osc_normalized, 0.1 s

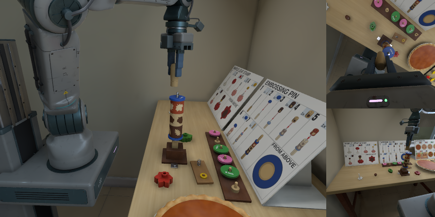R 407 64 308, 0 0 -100, 58 -82 0, 28. Camera 376 -569 409, 0 94 -34, 100 1 3

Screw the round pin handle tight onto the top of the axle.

[-0.001, -0.017, 0.007, 0.007, -0.002, 0.009, 0.70]
